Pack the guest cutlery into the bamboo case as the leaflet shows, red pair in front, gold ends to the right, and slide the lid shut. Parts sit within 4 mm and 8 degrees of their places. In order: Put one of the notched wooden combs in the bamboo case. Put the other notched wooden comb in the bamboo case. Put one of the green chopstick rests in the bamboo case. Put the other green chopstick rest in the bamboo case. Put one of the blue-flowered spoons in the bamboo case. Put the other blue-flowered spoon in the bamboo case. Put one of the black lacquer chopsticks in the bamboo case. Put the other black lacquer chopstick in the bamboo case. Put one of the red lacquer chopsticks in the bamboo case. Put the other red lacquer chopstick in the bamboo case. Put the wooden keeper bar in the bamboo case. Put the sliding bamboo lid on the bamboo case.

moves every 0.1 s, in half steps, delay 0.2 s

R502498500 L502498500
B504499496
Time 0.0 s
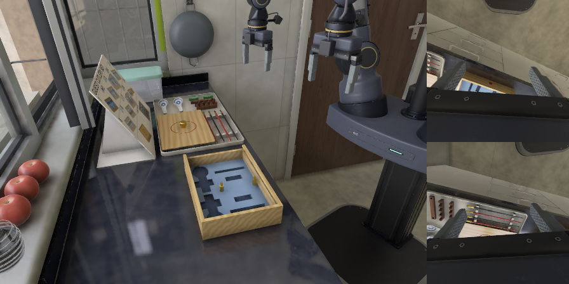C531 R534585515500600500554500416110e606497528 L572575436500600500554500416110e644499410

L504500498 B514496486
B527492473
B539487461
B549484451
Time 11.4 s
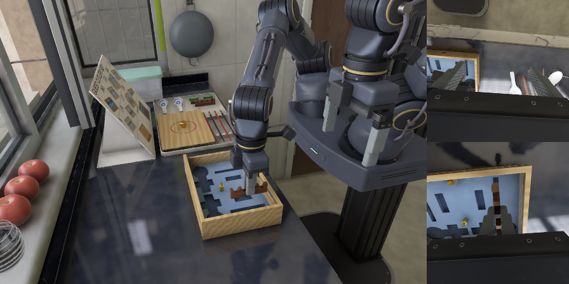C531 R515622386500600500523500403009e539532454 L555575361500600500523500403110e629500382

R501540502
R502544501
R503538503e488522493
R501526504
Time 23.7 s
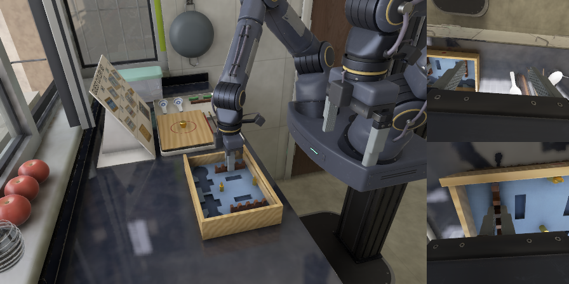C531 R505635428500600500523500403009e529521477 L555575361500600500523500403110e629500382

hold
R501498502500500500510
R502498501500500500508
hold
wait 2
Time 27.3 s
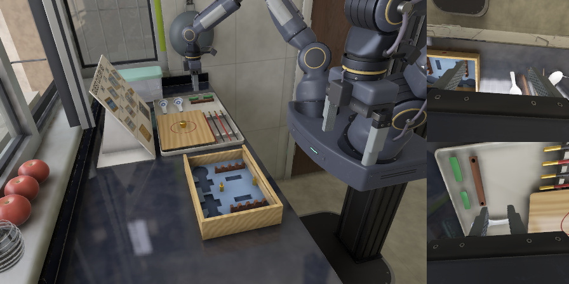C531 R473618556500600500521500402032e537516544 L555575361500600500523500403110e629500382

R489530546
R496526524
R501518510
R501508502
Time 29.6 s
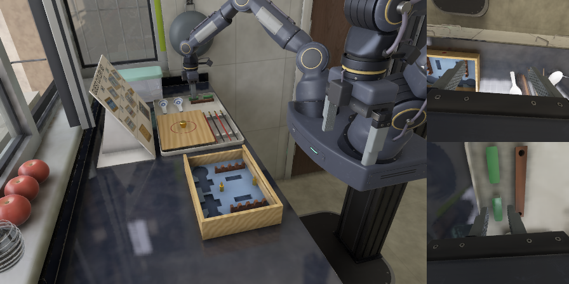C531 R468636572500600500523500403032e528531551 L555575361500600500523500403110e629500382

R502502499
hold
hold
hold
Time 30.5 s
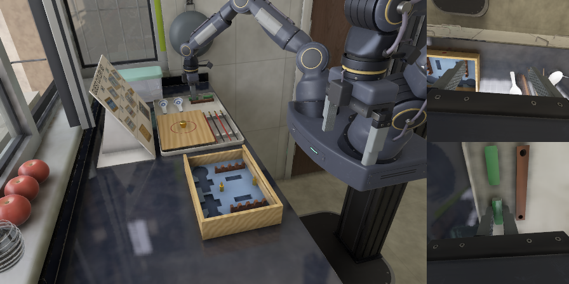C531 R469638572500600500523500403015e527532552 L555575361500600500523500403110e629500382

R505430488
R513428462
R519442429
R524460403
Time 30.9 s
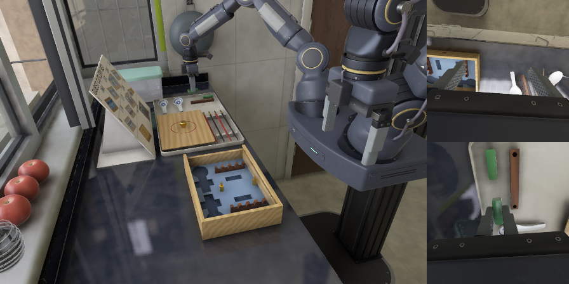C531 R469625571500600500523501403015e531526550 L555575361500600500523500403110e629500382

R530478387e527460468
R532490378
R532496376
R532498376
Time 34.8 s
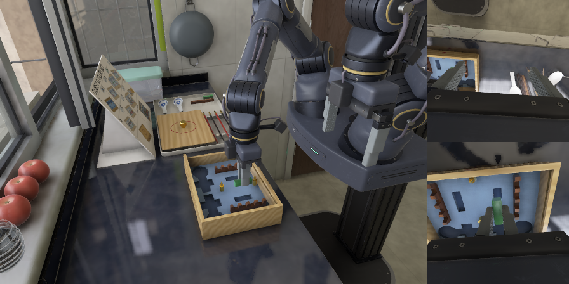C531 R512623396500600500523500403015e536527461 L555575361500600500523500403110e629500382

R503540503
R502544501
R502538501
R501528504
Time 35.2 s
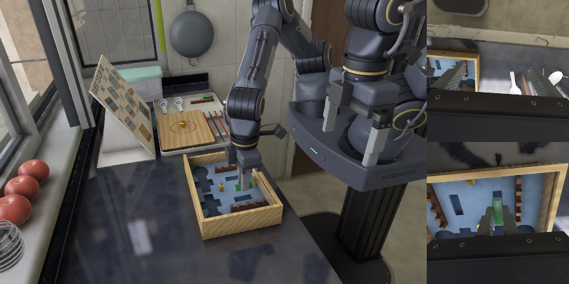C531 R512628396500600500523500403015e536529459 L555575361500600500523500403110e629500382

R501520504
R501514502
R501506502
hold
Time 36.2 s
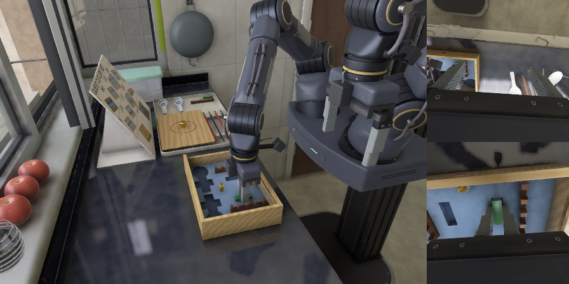C531 R512636396500600500523500403015e534533457 L555575361500600500523500403110e629500382

hold
hold
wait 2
R501486502
R501470502
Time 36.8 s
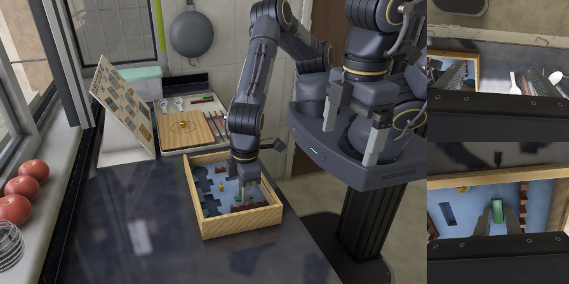C531 R512636396500600500523500403023e534533457 L555575361500600500523500403110e629500382

R500448508
R499432519
R495436551
R489448585500500500509
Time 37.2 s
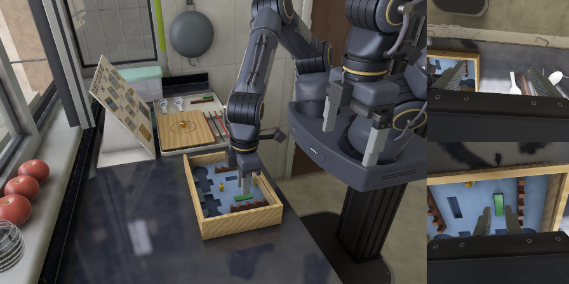C531 R512626398500600500523500403023e536527461 L555575361500600500523500403110e629500382

R483466610e492446587
R484482622e493454591
R483492626e498462587
R483496626e501468584
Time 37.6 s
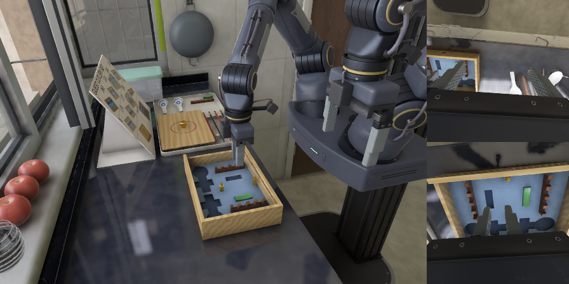C531 R509618420500600500523500403027e535515479 L555575361500600500523500403110e629500382

R483498626e503472584
R484500628
R483500626
R482498629
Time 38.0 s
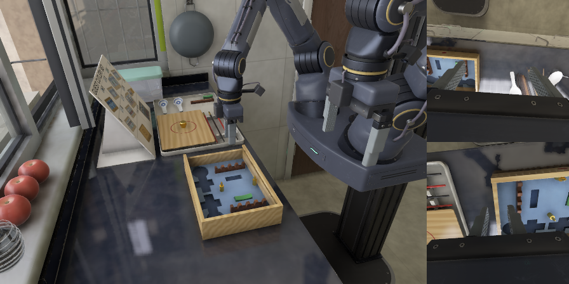C531 R505618447500600500523500403032e536508498 L555575361500600500523500403110e629500382

R483498626
R483498626
R485498624
R484498628
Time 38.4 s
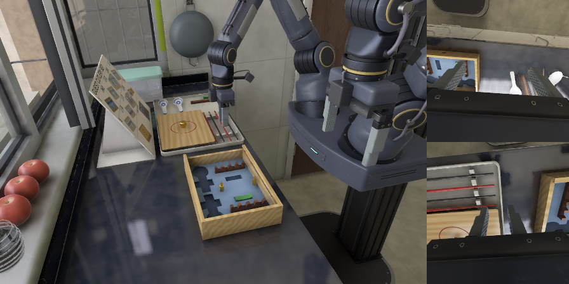C531 R501618472500600500523500403032e540505512 L555575361500600500523500403110e629500382

R483500624
R483500624
R483498624
R483498626
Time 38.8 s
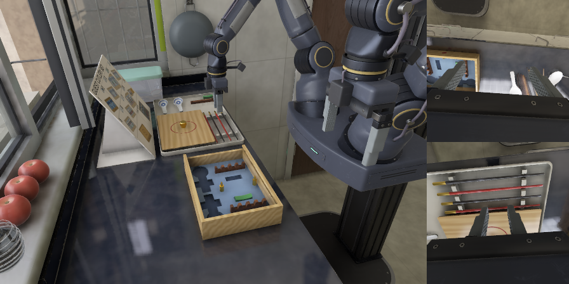C531 R497618500500600499523499403032e545504526 L555575361500600500523500403110e629500382

R484498628
R485498624
R485500624
R483500626
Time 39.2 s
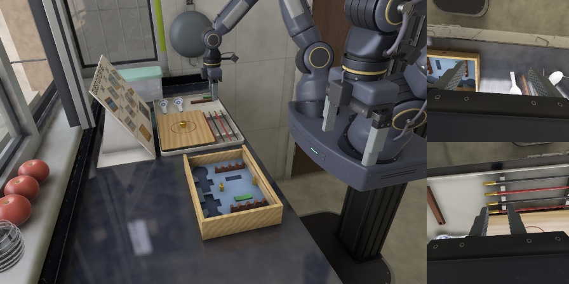C531 R493618527500600499523499403032e549505535 L555575361500600500523500403110e629500382

R483500624
R485504624
R486510611
R488518596
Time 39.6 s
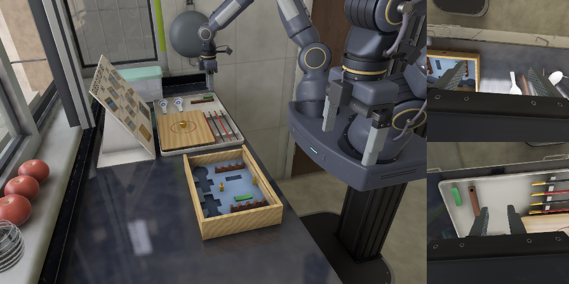C531 R489618555500600499523499403032e548508542 L555575361500600500523500403110e629500382

R492526572
R494530549
R497526528
R501518510
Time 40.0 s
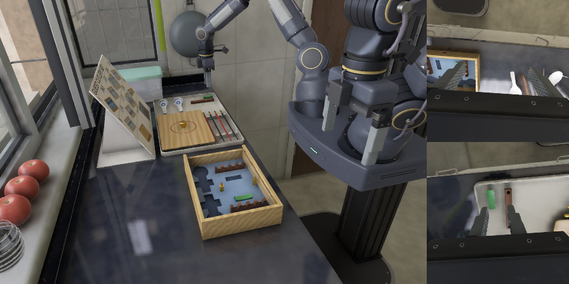C531 R486624575500600499523499403032e542517550 L555575361500600500523500403110e629500382

R502508501
R502502499
hold
hold
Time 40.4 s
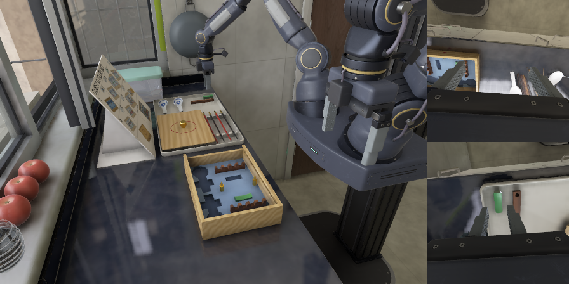C531 R486627577500600500523500403032e540518551 L555575361500600500523500403110e629500382

hold
hold
R503498497
hold
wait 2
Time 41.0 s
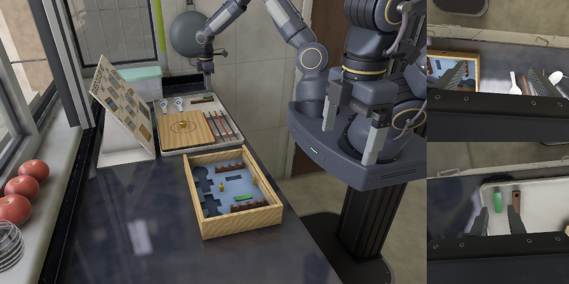C531 R486627576500600500523500403032e540518551 L555575361500600500523500403110e629500382

R501506498
R501516498
R500528500
R501536502
R500532500
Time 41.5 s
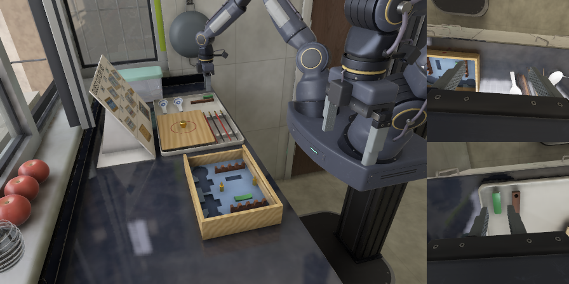C531 R486629576500600500523500403032e540519551 L555575361500600500523500403110e629500382

R502524499
R502516499
R502512499500500500468
R502506499
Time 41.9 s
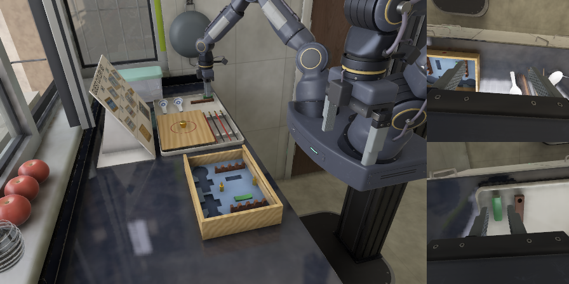C531 R485636576500600500523500403032e536523552 L555575361500600500523500403110e629500382

hold
hold
hold
hold
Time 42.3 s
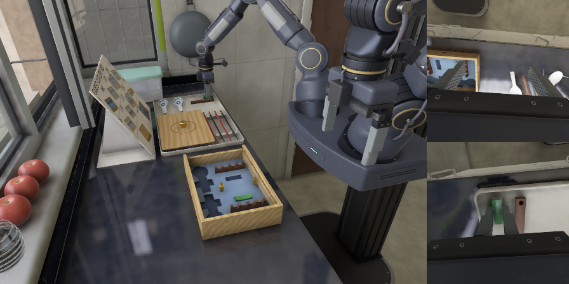C531 R485638576500600500523500403015e536524553 L555575361500600500523500403110e629500382

hold
R502486499
R502470499
R503448497
R504434491
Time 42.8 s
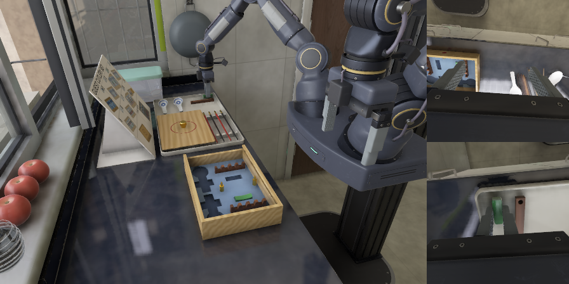C531 R485636576500600500523500403015e536523552 L555575361500600500523500403110e629500382

R505432466
R510442435
R513458408
R516474388
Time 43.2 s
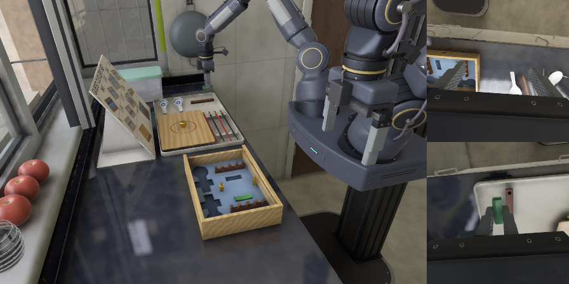C531 R486621569500600500523500403015e544513547 L555575361500600500523500403110e629500382

R518488380
R520494377
R518498380
R518498380
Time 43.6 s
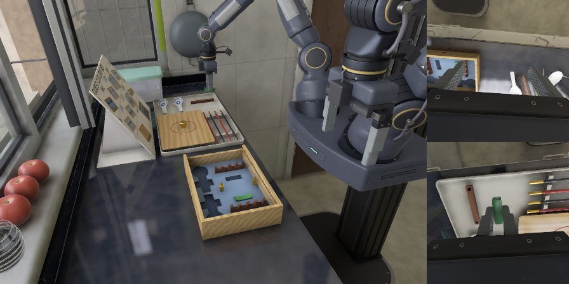C531 R489618547500600500523500403015e548508541 L555575361500600500523500403110e629500382

R518498380
R518498378e491496473
R518500380
R519500381
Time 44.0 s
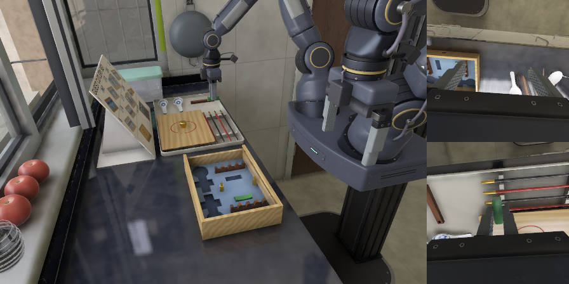C531 R493618520500600500523500403015e548505534 L555575361500600500523500403110e629500382

R518498380
R518498380
R518500380
R518500380
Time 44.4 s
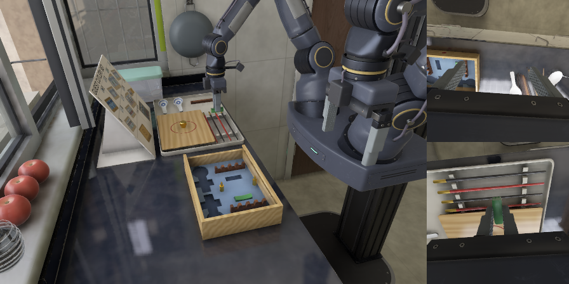C531 R497618493500600500523500403015e544504525 L555575361500600500523500403110e629500382

R517498382
R518498380
R518498378
R517500382
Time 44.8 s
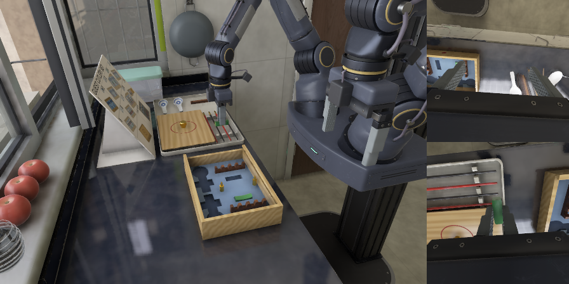C531 R500618466500600500523500403015e539506512 L555575361500600500523500403110e629500382

R517500382
R518500386
R516502395
R514506412
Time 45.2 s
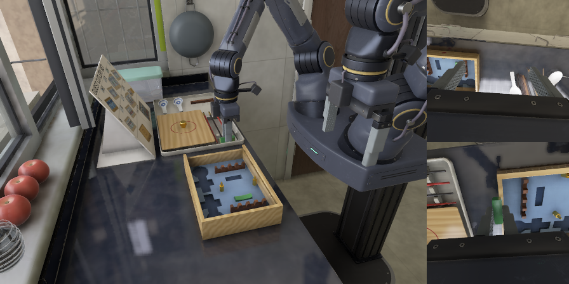C531 R504618440500600501523500403015e535510494 L555575361500600500523500403110e629500382

R510510429
R509514446
R506514467
R504512484
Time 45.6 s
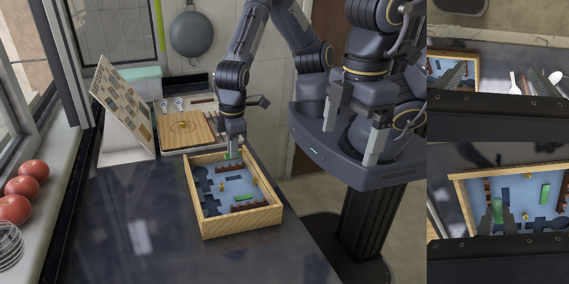C531 R507620421500600501523500403015e535515480 L555575361500600500523500403110e629500382

R501506496
R501502502
hold
hold
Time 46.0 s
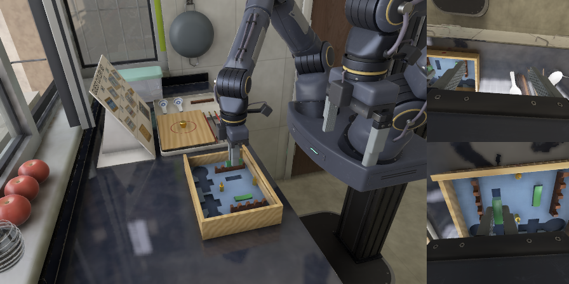C531 R507622417500600500523500403015e534518475 L555575361500600500523500403110e629500382

hold
hold
hold
R501498504
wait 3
R501512504
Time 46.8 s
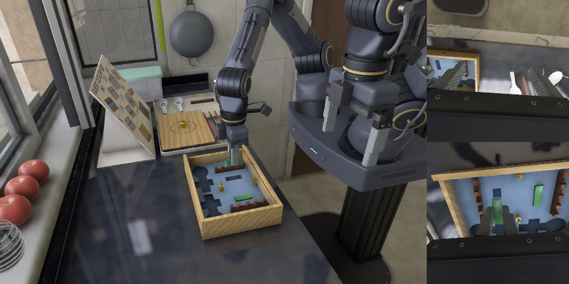C531 R507622418500600500523500403015e534518475 L555575361500600500523500403110e629500382

R501526504
R501540504
R502546501
R502538501
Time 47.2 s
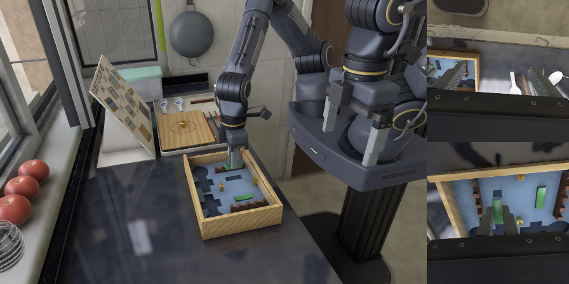C531 R507626418500600500523500403015e533519475 L555575361500600500523500403110e629500382

R501526504
R501518504
R501514502
R502508501
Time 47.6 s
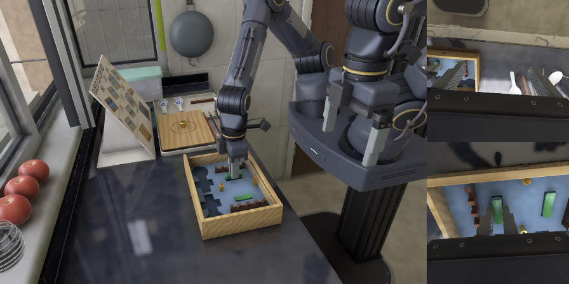C531 R507635418500600500523500403015e531523471 L555575361500600500523500403110e629500382

hold
hold
hold
R501498502500500500510
R501498502500500500508
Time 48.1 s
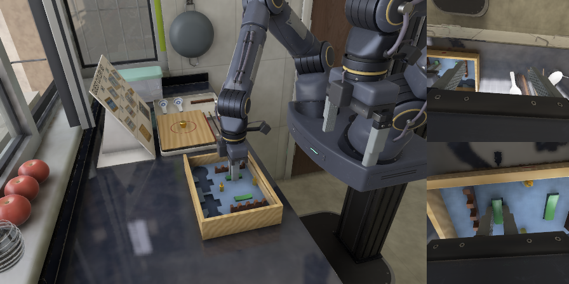C531 R507636418500600500523500403015e531524471 L555575361500600500523500403110e629500382

hold
hold
hold
hold
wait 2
